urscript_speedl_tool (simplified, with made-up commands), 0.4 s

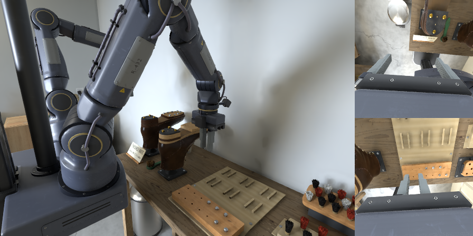R 101 269 605, 0 100 1, 62 1 -78, 21. L -270 133 977, 0 100 0, 63 0 -78, 110. Base. Camera 473, 0 27 96, 100 0 0

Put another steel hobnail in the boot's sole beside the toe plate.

right: speedl(in_tool([-0.086, 0.122, 0.163, 0.00, 0.00, 0.00]), a=5)
right: rq_move(205)
left: speedl(in_tool([0.000, 0.000, 0.000, 0.00, 0.00, 0.00]), a=5)
left: rq_move(0)
set_base([0.000, 0.000, 0.000])
